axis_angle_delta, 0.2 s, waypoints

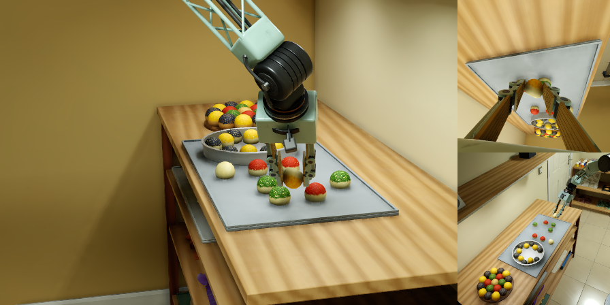R 956 -265 106, 21 56 -80, -94 34 -1, 46. Base. Camera 520 -1830 630, 18 94 -28, 98 -19 -2

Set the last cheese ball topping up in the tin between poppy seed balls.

position: -1.0 0.6 0.2; rotation: -0.92 0.39 0.02 9.9; gripper: 4.5
base: 0.0 0.0 0.0
